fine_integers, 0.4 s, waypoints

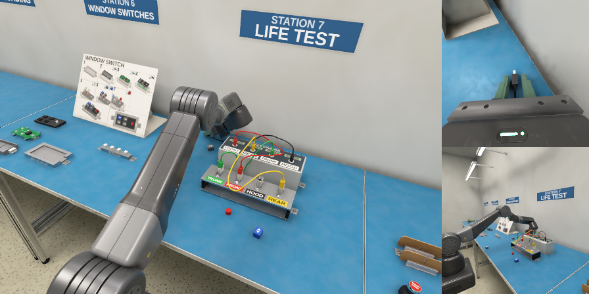R 847 185 868, 25 72 -64, 94 -33 -1, 26. Base. Camera -61 -261 1498, 75 32 -57, 42 -91 4
84727,18545,86753,-20230,-14247,-9370,2562,0,0,0

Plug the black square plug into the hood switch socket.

84674,18562,86597,-20227,-14251,-9373,0,-10,13,2
